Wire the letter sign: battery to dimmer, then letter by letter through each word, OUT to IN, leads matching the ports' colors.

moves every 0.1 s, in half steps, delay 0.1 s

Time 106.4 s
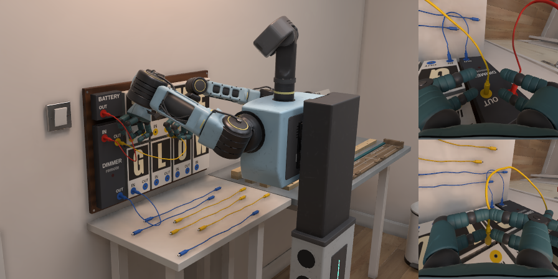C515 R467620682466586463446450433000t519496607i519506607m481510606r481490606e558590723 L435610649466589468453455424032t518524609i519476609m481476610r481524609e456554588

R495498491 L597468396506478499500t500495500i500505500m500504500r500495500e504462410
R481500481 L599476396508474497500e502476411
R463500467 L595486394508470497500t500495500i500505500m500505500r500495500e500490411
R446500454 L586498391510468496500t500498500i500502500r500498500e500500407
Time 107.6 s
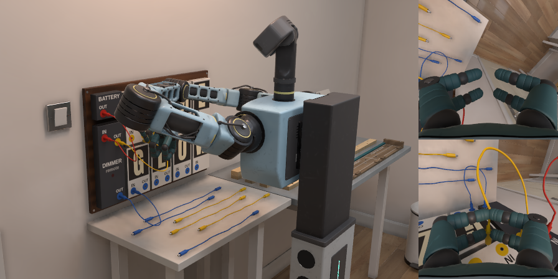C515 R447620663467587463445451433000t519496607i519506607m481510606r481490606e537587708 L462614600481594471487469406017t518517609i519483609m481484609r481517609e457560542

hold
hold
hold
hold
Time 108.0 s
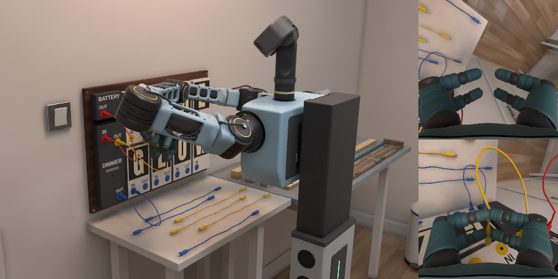C515 R447620664467587463445450433000t519496607i519506607m481510606r481490606e537587708 L462614600481594471488468406017t518517609i519483609m481484609r481517609e457560542

R504498499 L504498499
hold
R504498499
hold
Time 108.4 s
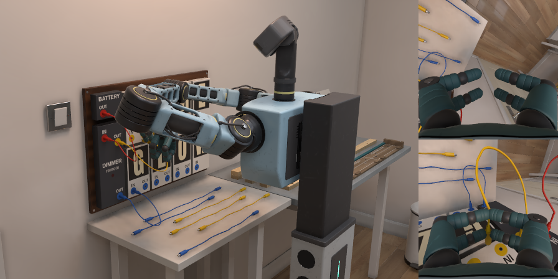C515 R447620663467587463445450433000t519496607i519506607m481510606r481490606e537587708 L462614600481594471488468406017t518517609i519483609m481484609r481517609e457560542

hold
hold
R495494491500498500500
R485492484
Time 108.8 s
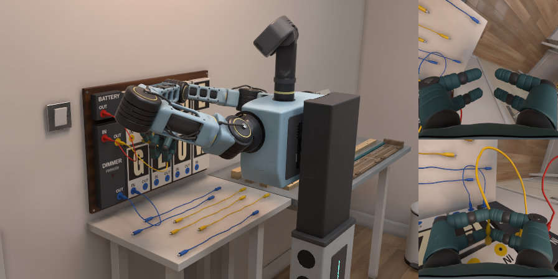C515 R447620663467587463445450433000t519496607i519506607m481510606r481490606e536587707 L462614600481594471488468406017t518517609i519483609m481484609r481517609e457560542

R477490481500496502500
R473490484
R475492494
R480496501
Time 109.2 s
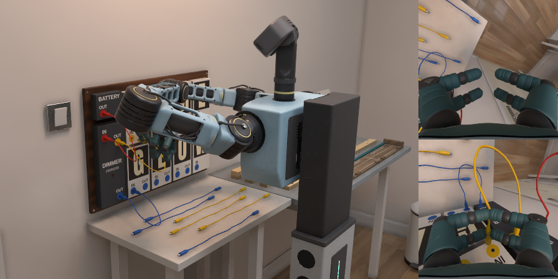C515 R442619660467587462447450432000t519496607i519506607m481510606r481490606e532585702 L462614600481594471488468406017t518517609i519483609m481484609r481517609e457560542

R485498508
R489498510
R490498514502500502500
R490498514503502504500
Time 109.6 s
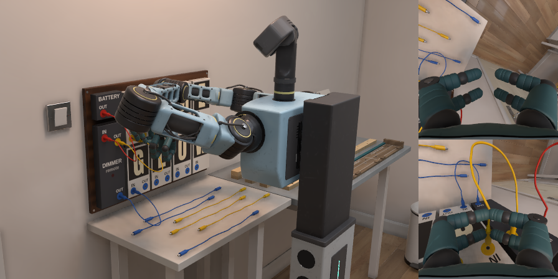C515 R439619661467587462447450432000t519496607i519506607m481510606r481490606e531585699 L462614600481594471488468406017t518517609i519483609m481484609r481517609e457560542

R488498514
R488500514503502504500
R486500516503502504500
R485500521503504504500
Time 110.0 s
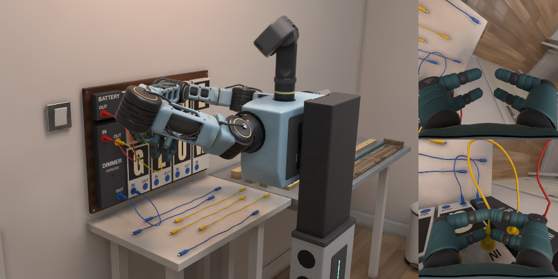C515 R437618663465587464447450431000t519496607i519506607m481510606r481490606e530585698 L463614600481594471488468406017t518517609i519483609m481484609r481517609e457560542

L500500502
hold
R492500513
R492500513500500500500
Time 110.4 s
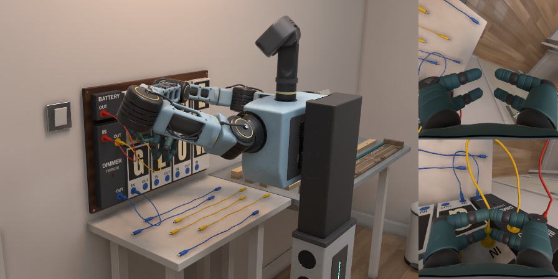C515 R436618664464586465447450432000t519496607i519506607m481509606r481490607e530585698 L463614599481594471488468406017t518517609i519483609m481484609r481517609e457560542

hold
hold
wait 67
R499498506
R506498497t500512489m500482483
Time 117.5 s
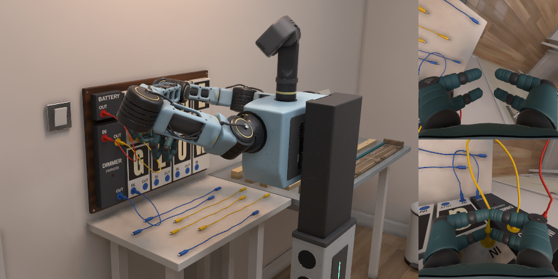C515 R436618664463586466447450431000t519496607i519506607m481509606r481490607e530585698 L463614599481594471488468406017t518517609i519483609m481484609r481517609e457560542

R506498497t500507493i500486487m500487489r500515488
R506498497t500495499i500500497m500498498r500503497
Rt500487502i500511502m500507502r500494502
Rt500486502i500513502m500509502r500492502
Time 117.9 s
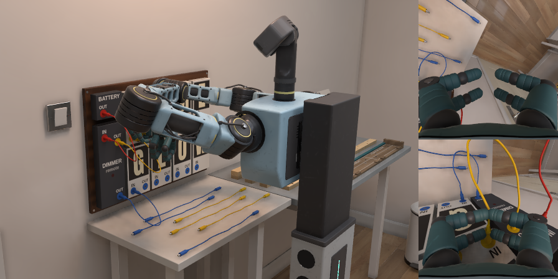C515 R436618664463586466447450432000t519491606i519507607m481511607r481488607e530585699 L462614600481594471488468406017t518517609i519483609m481484609r481517609e457560542

Rt500488503i500514503m500509503r500492503
Rt500495501i500507501m500506502r500494502
Rt500499501i500502501m500502501r500498501
R504496501t500495500i500505500m500506500r500494500
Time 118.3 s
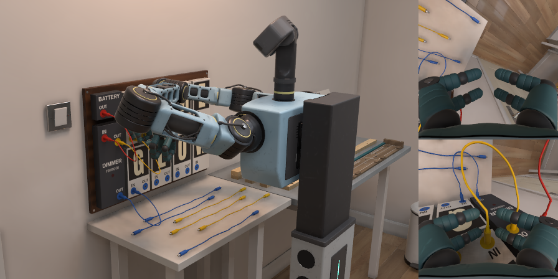C515 R436618663464586465447450432022t519481609i519519609m481519609r481481610e530585699 L462614600481594471488468406017t518517609i519483609m481484609r481517609e457560542

R507492503i500505500m500505500
R511482504
R522468509
R534458509500502500500t500505500i500495500m500495500r500505500
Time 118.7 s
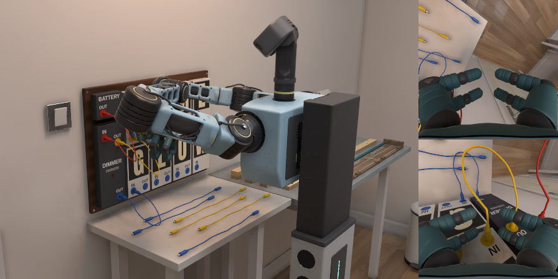C515 R438616664464586465447450432031t519476609i519524609m481524609r481476609e531584700 L462614600481594471488468406017t518517609i519483609m481484609r481517609e457560542

R559460505499514494500t500505500i500495500e531480542
R583468497500528488500t500505500i500495500e547478553
R600476493500540484500t500502499i500497498m500497498r500503498
R606480490499544482500t500506496i500490494m500490494r500510494
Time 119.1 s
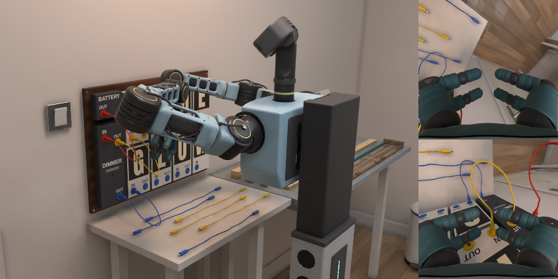C515 R449610664463588470436453440021t519481609i519519609m481519609r481481609e538580709 L462614600481594471488468406017t518517609i519483609m481484609r481517609e457561542

R604486492499544482500t500503499i500496498m500496498r500504498
R597496497499544480500t500506497i500492495m500491495r500509495
R586516505499544480500t500498502i500503503m500503503r500497503
R573536515499546480500t500498502m500504503
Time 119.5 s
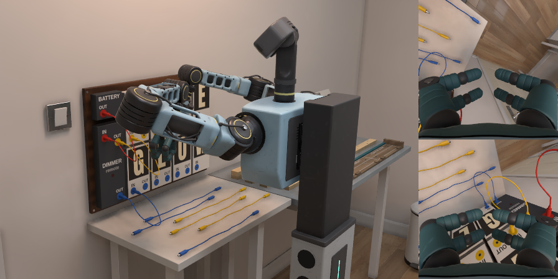C515 R466609664466592480418460460010t519486606i519512605m481512605r481488605e546578716 L462614600481594471488468406017t518517609i519483609m481484609r481517609e457561542

R559558525499546482500i500505504
R550576533499546482500e530514522
R544586538499544482500e530522522
R543590540499544482500
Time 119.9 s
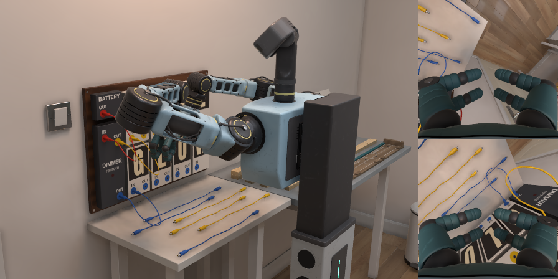C515 R475621669471595488406469484017t519483609i519517609m481517609r481484609e552580720 L462614600481594471488468406017t518517609i519483609m481484609r481517609e457561542

R541590540499544482500
R541590540499544482500
R539590541499544482500
R539590543499544482500
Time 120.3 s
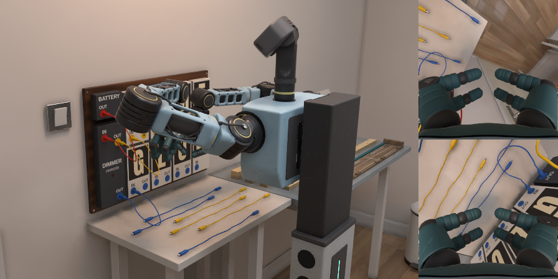C515 R481637676479598494403480510017t519483609i519517609m481517609r481483609e556586723 L462614600481594471488468406017t518517609i519483609m481484609r481517609e457561542

R541590542501544482500
R541590542501546482500e522528509
R541592542501546482500e517528505
R541592544500544484500e519530505
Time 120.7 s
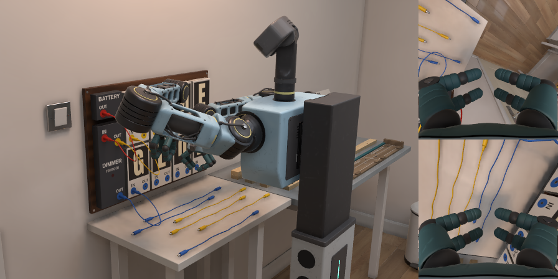C515 R488653684489599498407490536017t519483609i519517609m481517609r481483609e560592724 L462614600481594471488468406017t518517609i519483609m481484609r481517609e457561542

R541594542500542484500
R539596541500538486500
R534594535500532488500
R529586530501524492500
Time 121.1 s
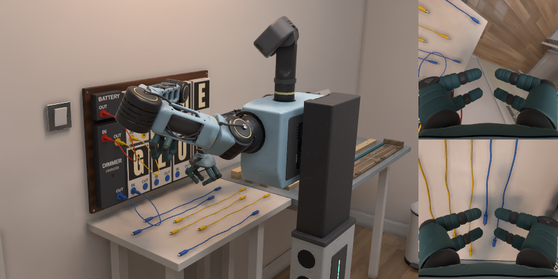C515 R494670691498600499418499557017t519483609i519517609m481517609r481483609e563598725 L462614600481594471488468406017t518517609i519483609m481484609r481517609e457561542

R521558519501514494500
hold
R504508501
hold
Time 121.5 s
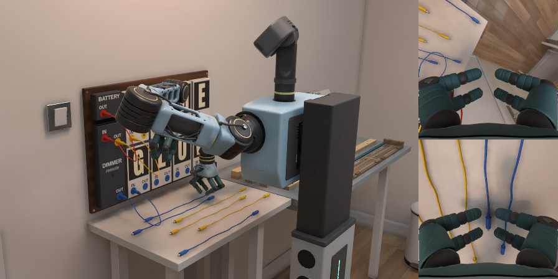C515 R497677694501600500422501562017t519483609i519517609m481517609r481483609e564601724 L462614600481594471488468406017t518517609i519483609m481484609r481517609e457561542

hold
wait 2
R502518500500502502500
R502536500
R502544500
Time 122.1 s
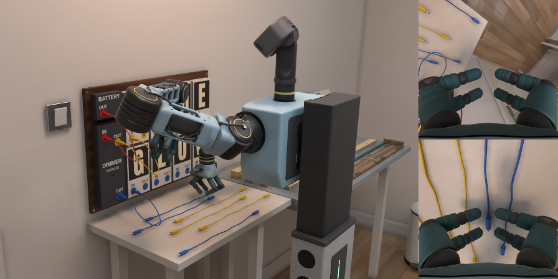C515 R497679694500600500422500563017t519483609i519517609m481517609r481483609e564603724 L462614600481594471488468406017t518517609i519483609m481484609r481517609e457561542

R502538500
R502530500
R502524500e493506495
hold
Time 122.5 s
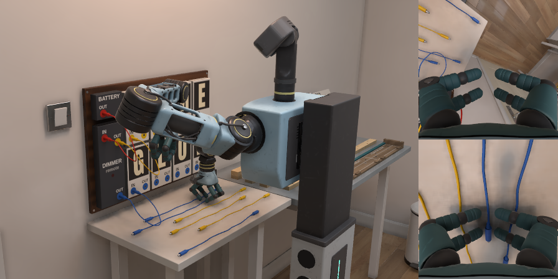C515 R497686694500600500422500563017t519483609i519517609m481517609r481484609e563605723 L462614600481594471488468406017t518517609i519483609m481484609r481517609e457561542

Rt500504501i500496501m500496501r500504501
R502510500t500504501m500496501r500504501
Rt500504501i500496501m500496501r500504501
Rt500504501i500496501m500496501r500504501
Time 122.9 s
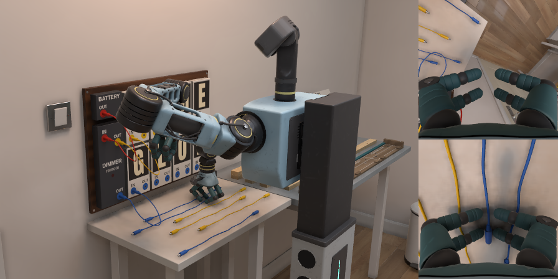C515 R497686694499600500422500563010t519487608i519514608m481514608r481487608e563605723 L463614600481594471488468406017t518517609i519483609m481484609r481517609e457561542

Rt500504501i500496501m500498501r500499501
Rt500504501i500496501m500501501
Rt500504501i500496501
Rt500504501i500496501
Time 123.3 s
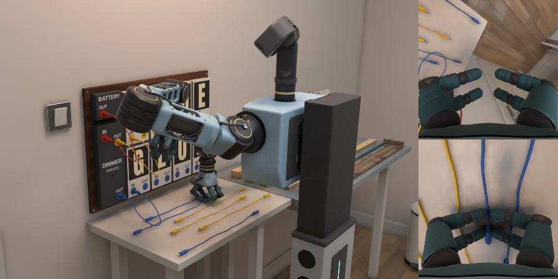C515 R496686694499600500422500563001t519492608i519509608m481512608r481488608e563605723 L462614600481594471488468406017t518517609i519483609m481484609r481517609e457561542

Rt500504501i500496501
Rt500504501i500496501
Rt500500501i500500501
Rt500505495i500491493m500491494r500509494
Rt500511490i500483484m500482486r500518486
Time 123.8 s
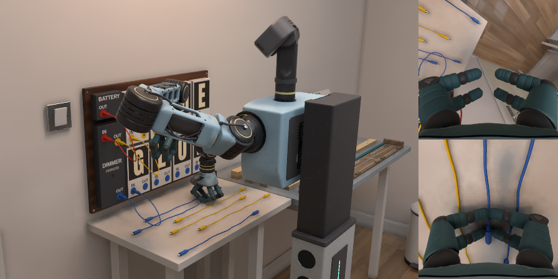C515 R496686694499600500422500563000t519494608i519508608m481512608r481488608e563605723 L463614600481594471488468406017t518517609i519483609m481484609r481517609e457561542

Rt500515486i500478477m500478479r500522479
R504506499t500514487i500479479m500480481r500520481
R504496499t500513488i500480480m500481482
R504484499r500519482
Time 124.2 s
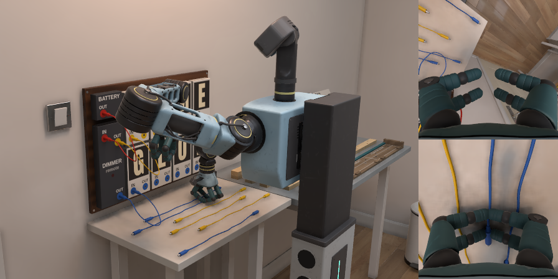C515 R497686694500600500422500563000t519496607i519506607m481510606r481490606e563605723 L462614600481594471488468406017t518517609i519483609m481484609r481517609e457561542

R504468499
R502456500
R502466500
R502480500
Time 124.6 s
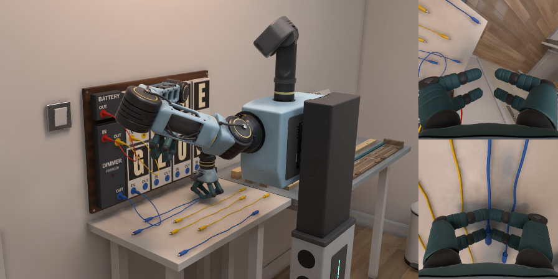C515 R497681694500600500422500563000t519496607i519506607m481510606r481490606e564603724 L462614600481594471488468406017t518517609i519483609m481484609r481517609e457561542

hold
hold
R502500500
hold
hold
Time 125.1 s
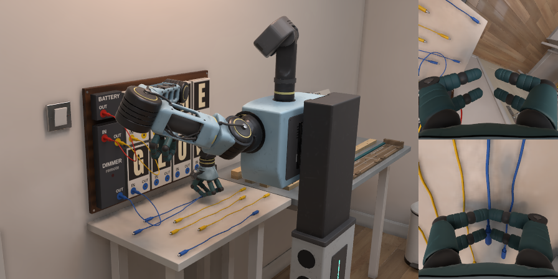C515 R497680694500600500422500563000t519496607i519506607m481510606r481490606e564602724 L462614600481594471488468406017t518517609i519483609m481484609r481517609e457561542

hold
R502500500
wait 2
R512486510 L515514516502494500500
R522468525 L528532534506486499500
R532448539 L543550554508478501500
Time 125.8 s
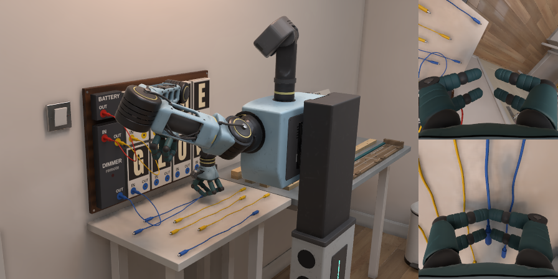C515 R498678695500600500422500563000t519496607i519506607m481510606r481490606e566601725 L464616602482594471491469405017t518517609i519483609m481484609r481517609e456560545

R542438550 L551562569510472500500e483474586
R549432557 L559572578512468500500e483478602
R554434560 L562576584514464498500e484488608
R557442566 L564578585516464498500e489500613
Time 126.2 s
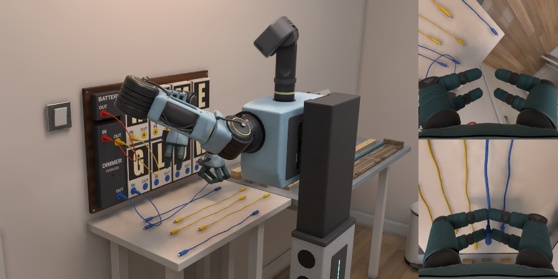C515 R506667705499600500422499563000t519496607i519506607m481510606r481490606e577596729 L473628615486595473508474404018t518517609i519483609m481484609r481517609e453556561

R560454572 L564580585516464498500e493508614
R564468575 L564580585516464498500
R569478578 L564580585516464498500
R569482580 L562580586516464498500
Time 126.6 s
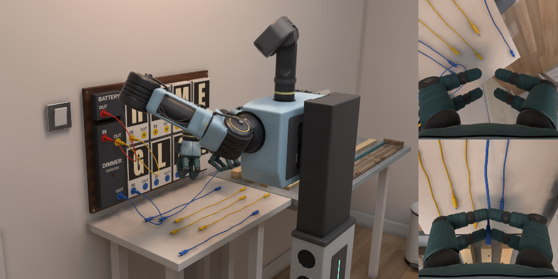C515 R516660718499600500422500563000t519496607i519506607m481510606r481490606e591592730 L484642631492597478529481406018t518517609i519483609m481483609r481517609e452558582

R567484581 L562580586518464499500
R562486573 L560580586518462499500e521540598
R554488562 L556580584518462499500e527544593
R536492539 L541574585516464500500e526546579
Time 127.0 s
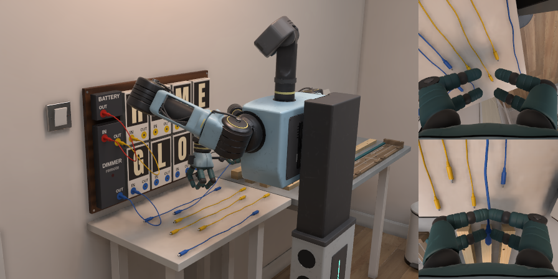C515 R527658731499600499422500563000t519496607i519506607m481510606r481490606e603590729 L494656646496599485549489414018t518517609i519483609m481483609r481517609e456565600

L523568583516464498500e522548561
L491560582516464498500e515546542
R500498498 L460552581516464500500
L437548575516468500500
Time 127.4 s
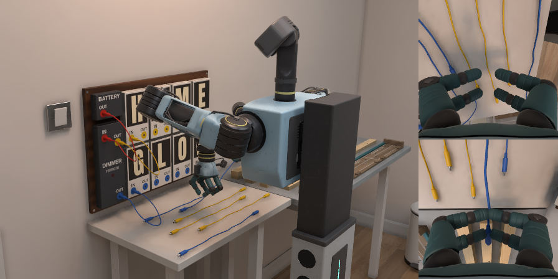C515 R529658734500600500422500563000t519496607i519506607m481510606r481490606e605590729 L494667661499600492566495425018t518517609i519483609m481483609r481517609e459573609

L428548568514472500500
L432550557512478500500
L442548543508484501500
L462534526
